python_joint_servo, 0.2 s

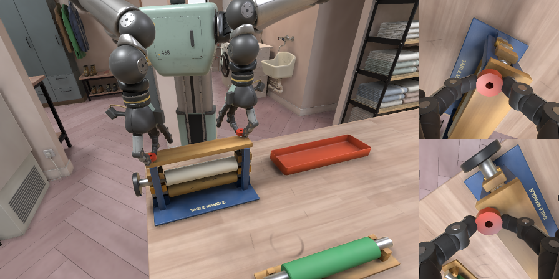R joints 116 -6 -130 66 -60 40 -10, 617 16 215, -1 0 -100, -99 11 1, 21, tips 0 -20 144, 23 78 145, 0 18 146, -23 82 144. L joints 121 48 -120 118 -75 15 20, 474 255 215, 0 -1 -100, 73 69 -1, 21, tips 0 21 144, 23 -81 144, 0 -18 146, -23 -80 144. Torso joints 855. Base. Camera 1071 243 544, -85 -12 -52, -11 99 -5
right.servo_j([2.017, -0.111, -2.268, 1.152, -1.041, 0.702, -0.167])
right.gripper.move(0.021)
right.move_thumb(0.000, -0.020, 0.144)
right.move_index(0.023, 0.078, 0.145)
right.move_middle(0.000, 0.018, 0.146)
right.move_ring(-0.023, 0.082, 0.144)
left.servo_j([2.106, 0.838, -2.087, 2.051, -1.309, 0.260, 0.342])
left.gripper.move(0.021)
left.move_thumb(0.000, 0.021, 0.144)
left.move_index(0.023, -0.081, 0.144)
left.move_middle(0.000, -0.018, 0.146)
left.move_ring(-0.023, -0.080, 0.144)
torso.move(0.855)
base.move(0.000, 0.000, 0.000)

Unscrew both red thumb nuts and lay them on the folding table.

right.servo_j([2.016, -0.112, -2.267, 1.149, -1.049, 0.701, -0.652])
right.gripper.move(0.006)
right.move_thumb(0.000, -0.001, 0.136)
right.move_index(0.023, 0.079, 0.145)
right.move_middle(0.000, -0.010, 0.132)
right.move_ring(-0.023, 0.080, 0.145)
left.servo_j([2.131, 0.824, -2.124, 2.051, -1.287, 0.274, 0.827])
left.gripper.move(0.006)
left.move_thumb(0.000, 0.000, 0.136)
left.move_index(0.023, -0.079, 0.145)
left.move_middle(0.000, 0.012, 0.131)
left.move_ring(-0.023, -0.079, 0.145)
torso.move(0.856)
